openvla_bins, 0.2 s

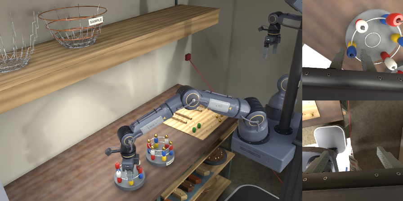R 747 -294 1731, 5 87 48, 73 -36 58, 110. L -93 343 1264, 5 87 49, 6 -49 87, 36. Base. Camera 993, -4 -87 -48

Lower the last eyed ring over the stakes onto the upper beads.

128 128 128 128 128 128 255 128 121 124 128 128 128 85 128 128 128
